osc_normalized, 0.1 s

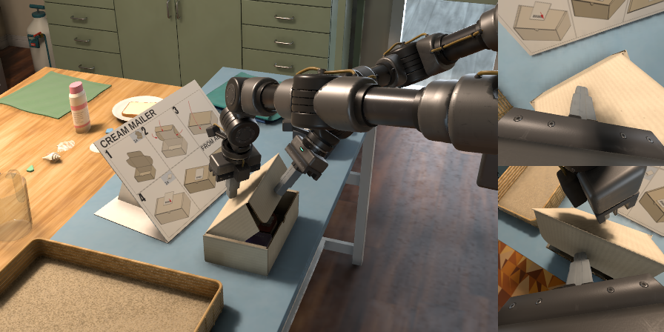R 553 -15 157, 47 44 -77, 68 -73 0, 0. L 671 3 128, 18 -13 -97, -60 -80 -1, 0. Base. Camera 101 1126 982, 36 -77 -53, -91 -41 -1

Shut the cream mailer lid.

[0.008, -0.002, -0.034, 0.000, 0.000, 0.000, 1.00, -0.011, 0.002, -0.011, 0.000, 0.000, 0.000, 0.99, 0.000, 0.000, 0.000]
